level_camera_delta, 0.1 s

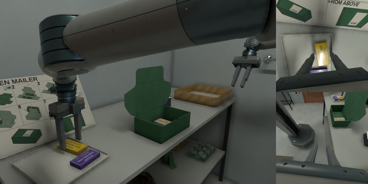R 536 200 994, -43 82 -39, -60 6 80, 36. L -259 363 669, 0 100 1, 46 -1 89, 68. Base. Camera 1161, 0 24 97, 100 -1 0

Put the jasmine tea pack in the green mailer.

R500500500 L500514500500500500500 B500500500
